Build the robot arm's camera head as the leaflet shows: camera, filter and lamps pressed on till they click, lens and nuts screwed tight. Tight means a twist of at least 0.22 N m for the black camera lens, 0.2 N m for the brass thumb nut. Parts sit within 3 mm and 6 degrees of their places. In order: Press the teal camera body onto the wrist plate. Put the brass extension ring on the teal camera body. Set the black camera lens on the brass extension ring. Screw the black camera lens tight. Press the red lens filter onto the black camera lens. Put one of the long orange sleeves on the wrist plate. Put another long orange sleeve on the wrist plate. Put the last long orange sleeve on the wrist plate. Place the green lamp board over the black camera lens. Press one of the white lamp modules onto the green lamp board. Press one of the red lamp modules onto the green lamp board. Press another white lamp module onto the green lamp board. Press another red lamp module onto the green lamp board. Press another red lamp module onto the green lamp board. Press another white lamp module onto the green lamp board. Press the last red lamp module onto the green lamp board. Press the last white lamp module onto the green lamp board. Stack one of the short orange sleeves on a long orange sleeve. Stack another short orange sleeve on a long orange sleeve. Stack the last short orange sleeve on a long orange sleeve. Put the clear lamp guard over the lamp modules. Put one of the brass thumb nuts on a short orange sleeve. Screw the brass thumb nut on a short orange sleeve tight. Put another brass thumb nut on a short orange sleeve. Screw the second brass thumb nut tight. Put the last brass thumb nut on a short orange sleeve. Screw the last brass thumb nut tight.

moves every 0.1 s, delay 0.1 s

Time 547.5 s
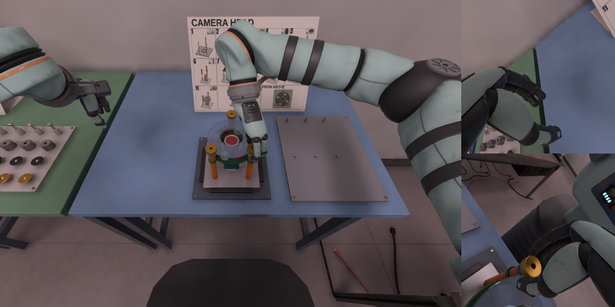C555 R514592316500600500534500406034t512516604i520562606m506563605e569546309 L430579328500600500535500406039t513487605i520435605m505435606e383511260 E500548

R501498499500450500500
R501498498500450500500
R501498498500450500500e487475494
R501498499500451500500
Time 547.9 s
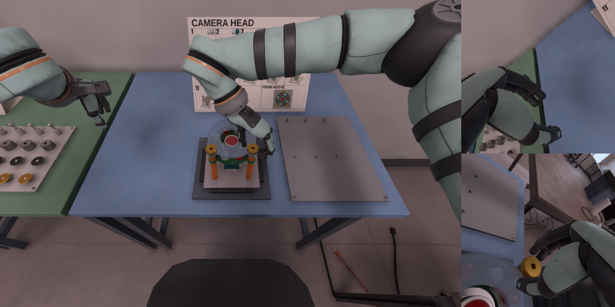C555 R514592316500600500590500456034t512516604i520562606m506563605e559530307 L430580328500600500535500406039t513487605i520435605m505435606e384511260 E500548

R501499499500451501500
R501499499500451501500
R501498499500451500500
R501498499501451500500e518488495
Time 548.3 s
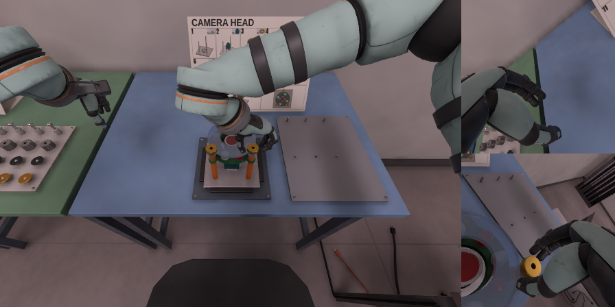C555 R514592316500600499595501530034t513516604i520562606m506563605e559520304 L430579328500600500535500406039t513487605i520435605m505435606e384511260 E500548

R501498498501451501500
R501498499500451501500
R501498499500451500500
R501499499500451500500e543506493
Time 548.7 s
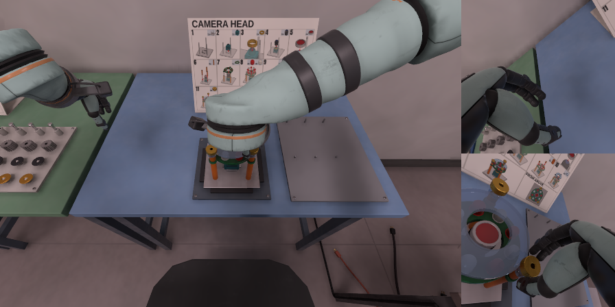C555 R514592316500600500548500588034t513516604i520562606m506563605e569516302 L430580328500600500535500406039t513487605i520435605m505435606e384511261 E500548

R501499499500451501500
R502498500500451501500
R502498499500454501500
R502498499500472501500
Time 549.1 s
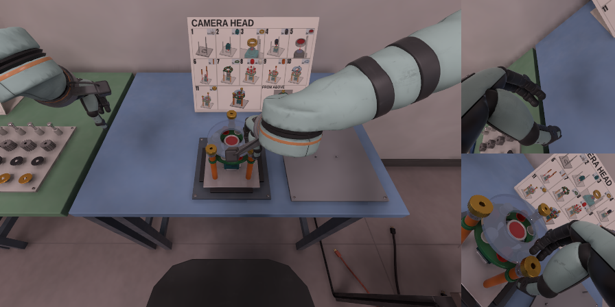C555 R513592316501600500474500597034t513516604i520562606m506563605e588518298 L430580328500600500535500406039t513487605i520435605m505435606e383511260 E500548

hold
hold
Rt500503500i500496500m500497500
Rt500505500i500493500m500494500
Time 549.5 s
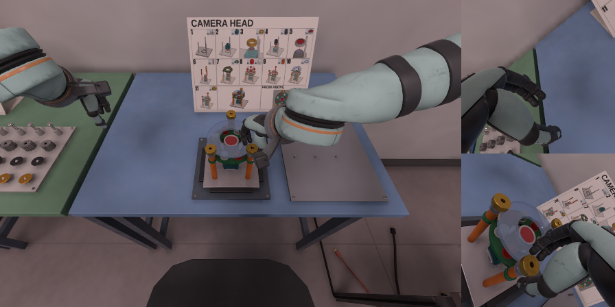C555 R514592316500600500451500587034t513516604i520562606m506563605e595520295 L430580328500600500535500406039t513487605i520435605m505435606e383511260 E500548

Rt500505500
R501499499500500500500t500505500i500493500m500494500
Rt500504500i500497500m500494500
Rt500504500i500498499m500494500
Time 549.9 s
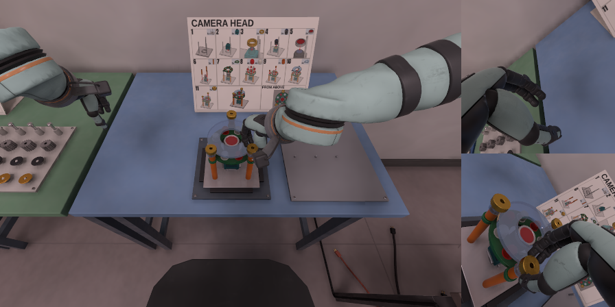C555 R514592316500600500451500587023t513521604i520556606m506557606e595521295 L430580328500600500535500406039t513487605i520435605m505435606e383511260 E500548

Rt500501500i500496499m500499500
Rt500505498i499493498m500498498
Rt501508498m500497498
hold
R501499499500503500500
R501499499499521500500
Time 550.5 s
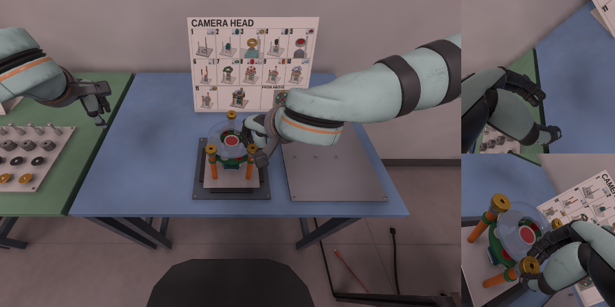C555 R514592316500600500452500588020t513522604i520555606m506555605e595520295 L430580328500600500535500406039t513487605i520435605m505435606e383511260 E500548

R501499499499540500500t501508498i499493498
R500499499500548500500m499496498
R500499499501550499500t501510497i499492498
R501499498501550499500t502511497m500496498
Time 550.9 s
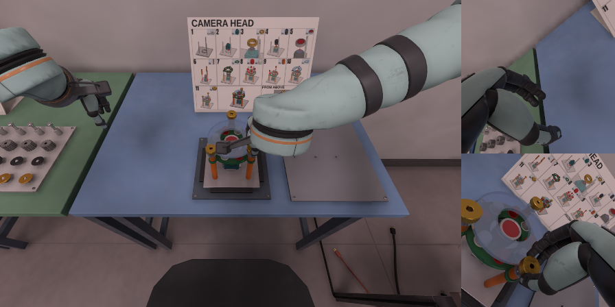C555 R514592316500600499508501600019t512522604i520554606m505554605e583518300 L430580328500600500535500406039t513487605i520435605m505435606e383511260 E500548

R501499498500550499500m500496499
R501499499500551500500
R501499499501550500500
R501499499500550499500
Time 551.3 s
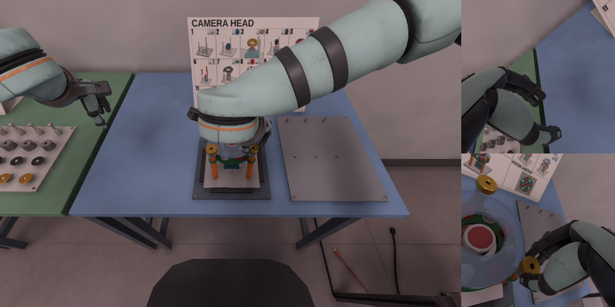C555 R514592316499600499575501566019t512522604i521554606m505554605e565517303 L430580328500600500535500406039t513487605i520435605m505435606e384511260 E500548

R501499499500550499500
R501499499500549500500e490520508
R501499499500549500500
R501499499500549500500
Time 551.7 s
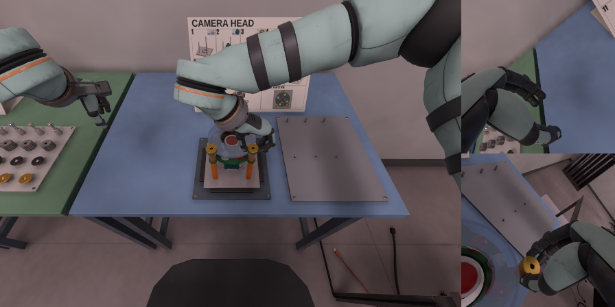C555 R514592316500600500600500495019t512522604i521554606m505554605e558523305 L430580328500600500535500406039t513487605i520435605m505435606e384511260 E500548

R501499499500549500500
R501500499500549500500e514533507
R501500499500549500500
R501499499500550500500
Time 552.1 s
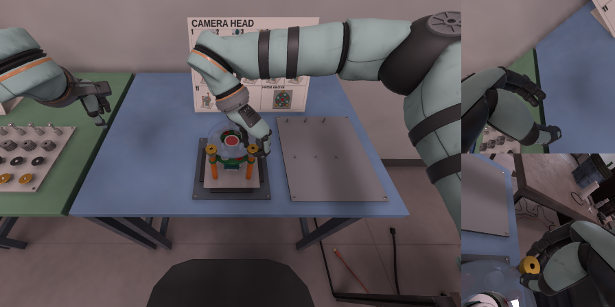C555 R514592316500600500569500428019t512522604i521554606m505554605e562535308 L430580328500600500535500406039t513487605i520435605m505435606e383511260 E500548

R501499499501550500500
R502500499501549500500e528551495
R502500499500549500500
R502500499500550500500t504511497i498493498
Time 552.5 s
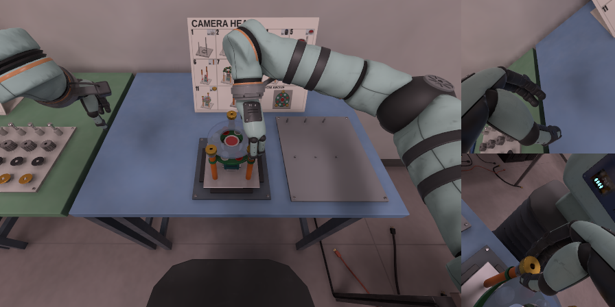C555 R514592316500600501501501400019t512523604i521554606m505554605e573555308 L430580328500600500535500406039t513487605i520435605m505435606e383511260 E500548

R502500499500550500500
R502499499500550501500
R502500499501550500500e512546479
R501500499501550500500
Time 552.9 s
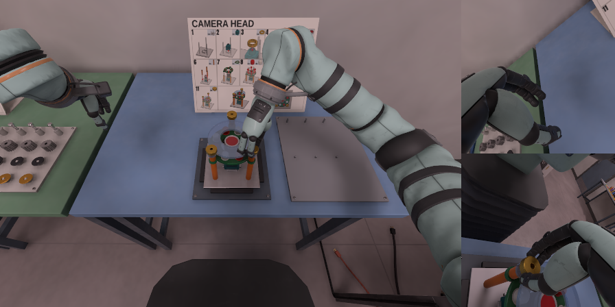C555 R514592316500600500431500427019t512523604i520554606m505555605e583576301 L430580328500600500535500406039t513487605i520435605m505435606e383511260 E500548

R501499499500546501500t503508499i499494499m500496499
R502499499500528501500t501503500i500498500m500499500
R501499499501510500500t500499500i500500499m500501500
Rt500498500i500500499m500501500
